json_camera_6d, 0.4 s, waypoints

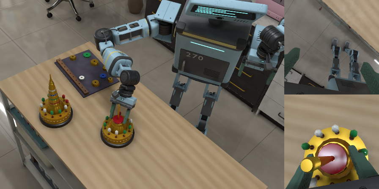R -113 113 1585, -28 92 29, -91 -35 22, 61. L 475 -74 1418, -9 69 72, -94 -30 17, 110. Base. Camera 1356, 9 -69 -72
{"right": {"position": [-0.113, 0.113, 1.585], "rotation": [-0.303, 0.201, -0.932, -0.911, -0.347, 0.221], "gripper": 0.061}, "left": {"position": [0.475, -0.074, 1.418], "rotation": [-0.337, 0.659, -0.672, -0.937, -0.303, 0.172], "gripper": 0.110}, "base": [0.000, 0.000, 0.000]}

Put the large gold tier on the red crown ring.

{"right": {"position": [-0.113, 0.089, 1.585], "rotation": [-0.292, 0.205, -0.934, -0.917, -0.338, 0.212], "gripper": 0.061}, "left": {"position": [0.475, -0.074, 1.418], "rotation": [-0.337, 0.660, -0.672, -0.937, -0.303, 0.173], "gripper": 0.110}, "base": [0.000, 0.000, 0.000]}
